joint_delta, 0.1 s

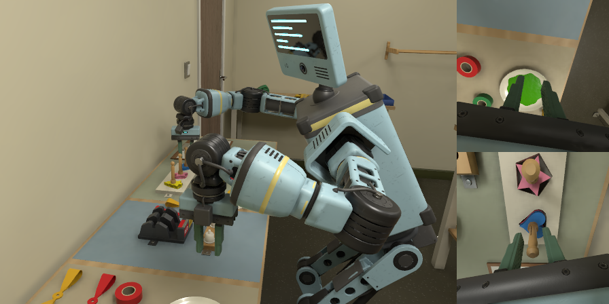R joints 125 19 -94 64 -84 91 -57, 633 -134 69, -1 0 -100, 98 21 -1, 32. L joints -24 89 72 101 93 -107 95, 388 559 134, -1 1 -100, -99 10 1, 29. Torso joints 365. Base. Camera 256 1178 575, 14 -93 -34, -99 -16 2

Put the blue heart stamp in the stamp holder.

R525496511490512528496506
